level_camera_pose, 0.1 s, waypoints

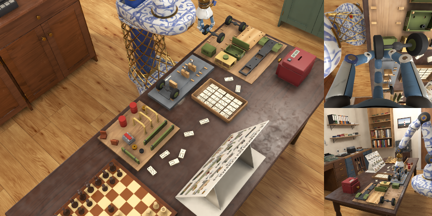R 156 1239 1460, 4 100 -2, 32 -4 -95, 15, tips 0 -16 146, 16 11 146, -10 7 145. Base. Camera 1398, -5 80 60, 100 6 0
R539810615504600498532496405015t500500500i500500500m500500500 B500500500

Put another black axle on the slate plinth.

R526810598501600500531500405001t500511495i488490493m507496496 B500501500
